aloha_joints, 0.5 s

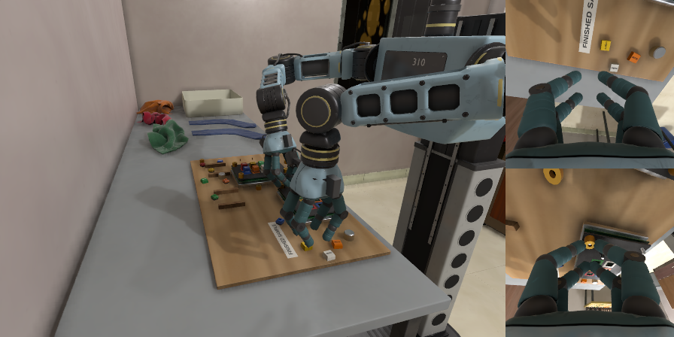R joints 84 38 -97 106 -84 64 52, 417 -31 60, -9 35 -93, -97 -24 0, 10, tips 18 -13 131, 19 13 131, -19 5 131, -19 -6 131. L joints 103 53 -111 105 -85 78 -121, 472 232 92, 0 0 -100, -99 -16 0, 22, tips 19 19 131, 19 -19 131, -19 -19 131, -19 19 131. Torso joints 654. Base. Camera 693 629 403, -25 -89 -39, -96 27 0
[1.805, 0.929, -1.943, 1.828, -1.487, 1.355, -2.118, 0.19, 0.019, 0.019, 0.131, 0.019, -0.019, 0.131, -0.019, -0.019, 0.131, -0.019, 0.019, 0.131, 1.470, 0.655, -1.690, 1.855, -1.470, 1.119, 0.901, 0.09, 0.018, -0.013, 0.131, 0.019, 0.013, 0.131, -0.019, 0.005, 0.131, -0.019, -0.006, 0.131, 0.654, 0.000, 0.000, 0.000]

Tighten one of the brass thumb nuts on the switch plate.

[1.804, 0.928, -1.943, 1.826, -1.486, 1.355, -2.119, 0.19, 0.019, 0.019, 0.131, 0.019, -0.019, 0.131, -0.019, -0.019, 0.131, -0.019, 0.018, 0.131, 1.548, 0.540, -1.751, 1.864, -1.608, 1.210, 1.348, 0.21, 0.019, -0.019, 0.131, 0.019, 0.019, 0.131, -0.019, 0.018, 0.131, -0.019, -0.018, 0.131, 0.654, 0.000, 0.000, 0.000]
